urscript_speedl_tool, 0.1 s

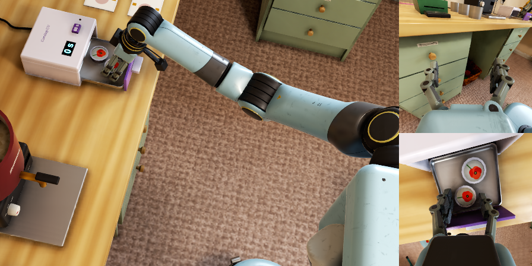R -82 1188 817, -33 94 12, 36 0 93, 58. L 1 1269 -37, -67 14 73, 73 -9 68, 104. Camera 1997, 11 88 46, 99 -12 0

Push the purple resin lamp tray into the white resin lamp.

speedl(in_tool([0.044, -0.003, -0.085, 0.00, 0.00, 0.00]), a=5) # right
rq_move(113) # right
speedl(in_tool([0.000, 0.000, 0.000, 0.00, 0.00, 0.00]), a=5) # left
rq_move(0) # left
